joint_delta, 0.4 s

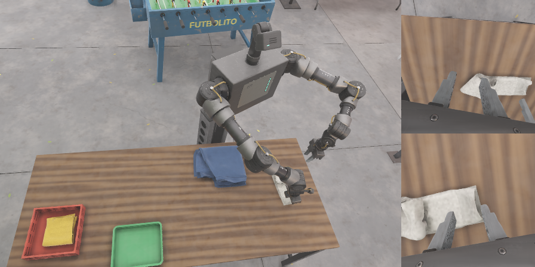R joints 75 -3 -112 47 -47 10 79, 610 13 869, 6 31 -95, 92 -38 -7, 43. L joints 84 34 -104 100 -69 -1 29, 488 221 960, -8 -12 -99, 82 -58 1, 39. Torso joints 869. Base. Camera 717 -806 2239, -44 36 -82, 55 83 8

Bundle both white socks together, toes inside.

R443426447310533597446500 L500499500500500500500500 B500500500
